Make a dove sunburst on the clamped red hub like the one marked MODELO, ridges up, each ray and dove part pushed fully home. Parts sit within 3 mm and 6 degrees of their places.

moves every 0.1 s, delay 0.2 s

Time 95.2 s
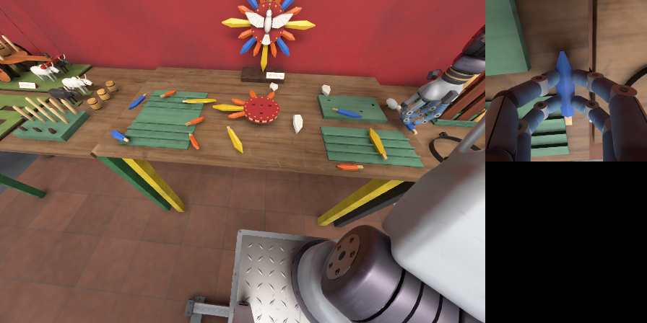C555 R656598373501600500599499483012t518485645i518514645m482513645r482486646e599496307

R442494516500492501500t500509496i500486494m500486494r500514494
R442498516500491501500t500510496i500485493m500485493r500516493
R441498516500490500500i500483492m500484492r500517492
R441498516500490500500t500512495i500482492m500483492r500518492
R441499516500490501500i500481491m500481491r500519491
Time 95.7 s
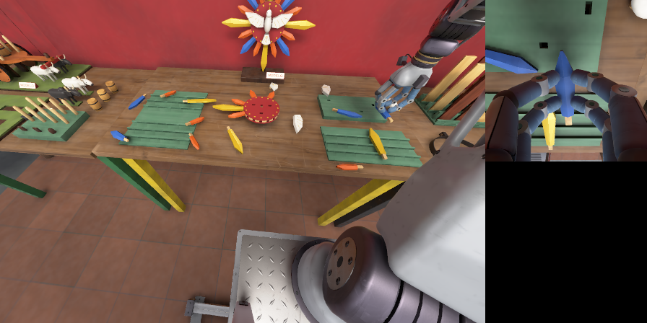C555 R623594382501600500600499500012t518485646i518513645m482513645r482486646e583488308

R441499515500490501500t500513494i500480490m500480490r500521490
R441498515500490500500t500514493i500479489r500522489
R442499516500490500500t500515493i500477489m500478489r500523489
R442499517500490501500t500516493i500476488m500477488r500524488
R442498516500490501500t500517492i500475487m500476487r500525487
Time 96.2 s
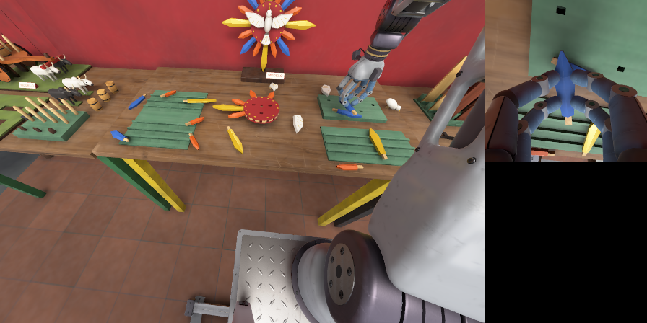C555 R595593389501600500599499517012t518485645i518513645m482513645r482486646e569485310

R441499516500490501500i500474486m500474486r500526486
R441499516500490501500t500518491i500473485r500527485
R441499516500490501500t500519490i500472484m500472484r500529484
R441498515500490500500t500520490i500471484m500471484r500530483
R442499515500490500500i500470483m500470483
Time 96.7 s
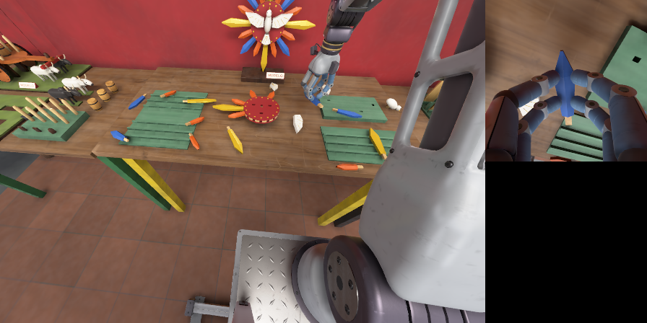C555 R560593399500600500593500536012t518485645i518513645m482513645r482486646e555486315

R442498516500490501500
R442499516500490501500
R441499516500490501500
R441499516500490500500
R441499516500491500500
